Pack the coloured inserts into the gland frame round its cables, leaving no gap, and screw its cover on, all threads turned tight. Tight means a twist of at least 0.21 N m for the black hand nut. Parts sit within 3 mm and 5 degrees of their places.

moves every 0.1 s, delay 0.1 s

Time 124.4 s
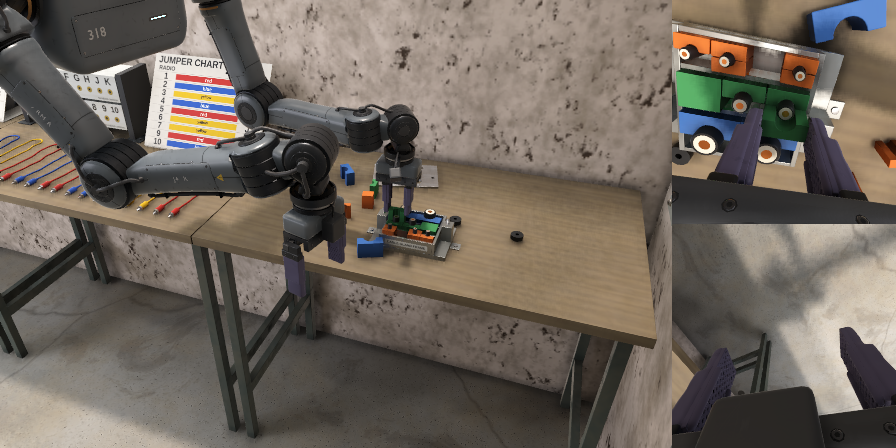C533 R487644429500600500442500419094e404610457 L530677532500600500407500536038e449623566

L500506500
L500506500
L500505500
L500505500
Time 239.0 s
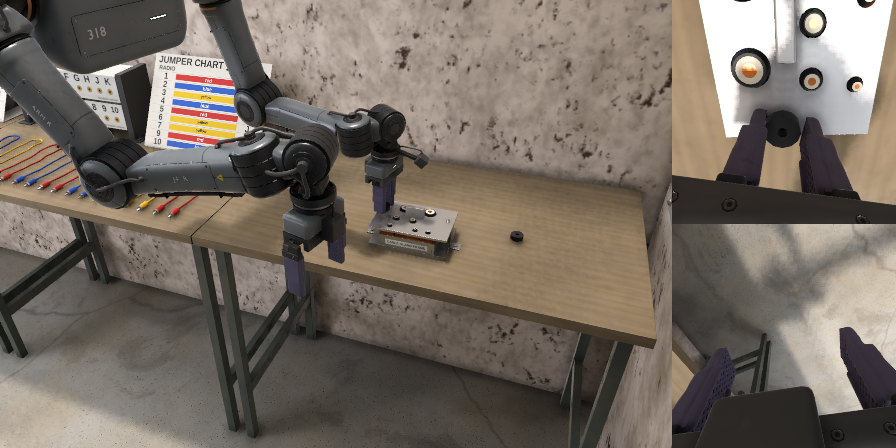C533 R487644429500600500442500419094e404610457 L522679539500600501444501417028e448623571

hold
hold
L499500499499513501500
L499500499500535501500
L499500499500550500500
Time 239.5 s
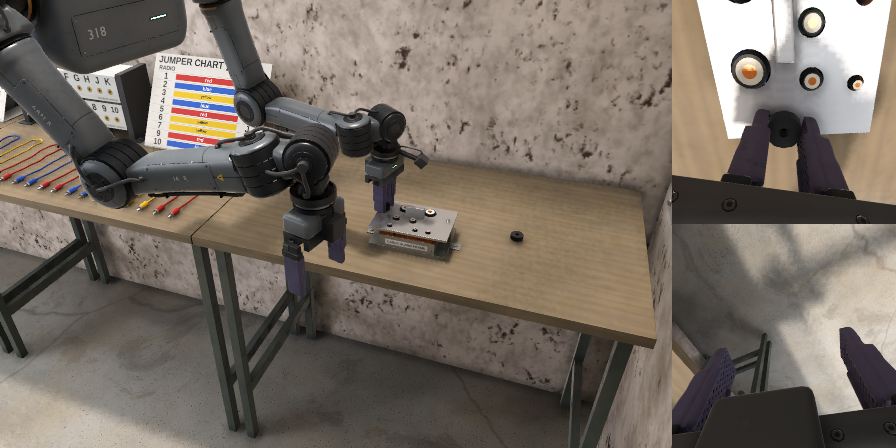C533 R487644429500600500442500419094e404610457 L522679539500600500438500422027e447623571

L499500499499554500500
L499500499500555501500
L499500499500555501500
L499500499500554501500
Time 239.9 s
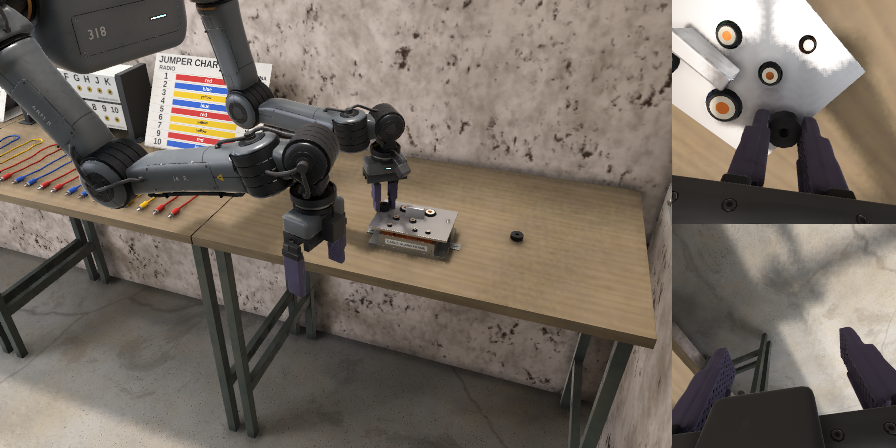C533 R487644429500600500442500419094e404610457 L522679539500600500401500490027e442624571

L499500499500554501500
L499500499500554501500
L499500499500554501500
L499500499500555500500
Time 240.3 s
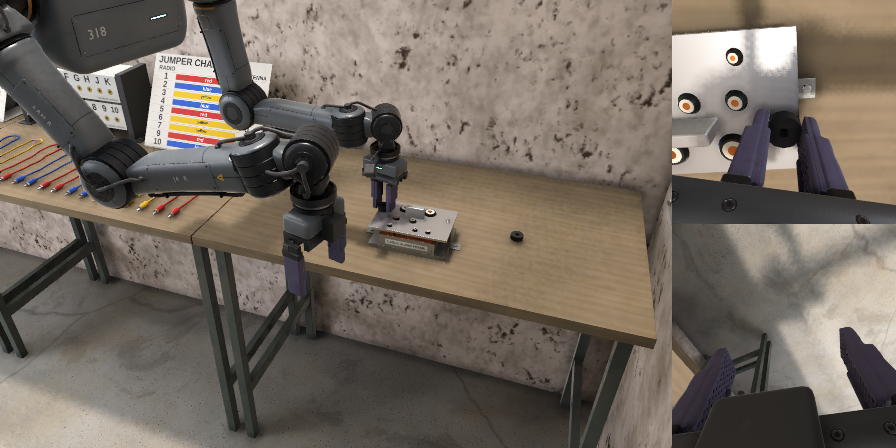C533 R487644429500600500442500419094e404610457 L522679539500600500426500567027e439625571

L499500499500555500500
L499500499500554501500
L499500499500554501500
L499500499500554500500
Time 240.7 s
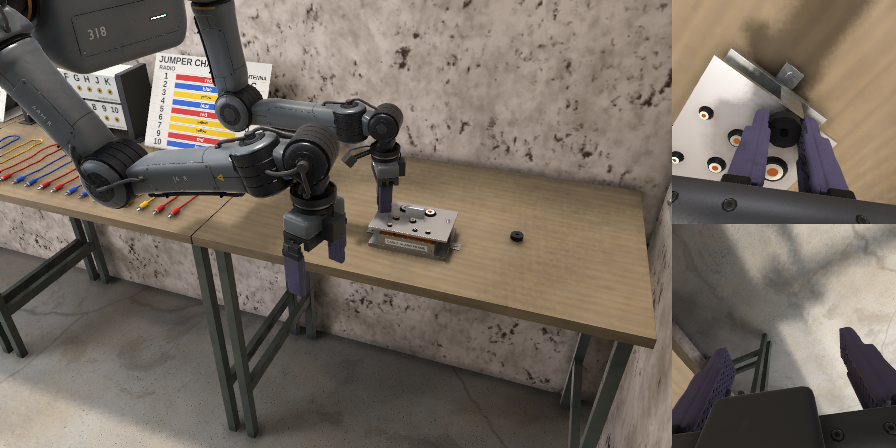C533 R487644429500600500442500419094e404610457 L522679539500600500500500600027e437625569

L499500499500554500500
L499500499500555500500
L499500500500489500500
L500500499
